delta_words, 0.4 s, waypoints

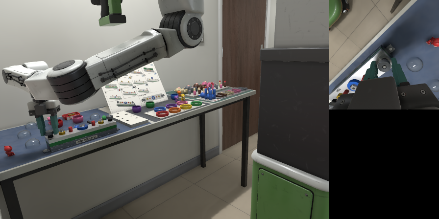R -459 294 831, 0 100 0, -99 0 -13, 36. Base. Camera 1171, -2 27 96, 100 7 0

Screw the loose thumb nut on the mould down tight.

R right 0 ccw 18 close 36 B500500500
